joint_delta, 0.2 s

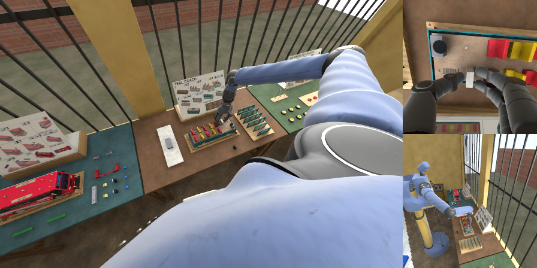R joints 74 67 -101 105 -64 -11 40, 625 -480 104, 1 5 -100, 7 100 5, 20, tips 0 -22 176, 15 20 178, -15 21 178. Torso joints 915. Base. Head -27 57. Camera 119 -42 918, 49 -25 -84, -46 -89 0

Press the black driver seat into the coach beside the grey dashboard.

R500500500500500500500502t500500500i500502500m500502500 B500500500
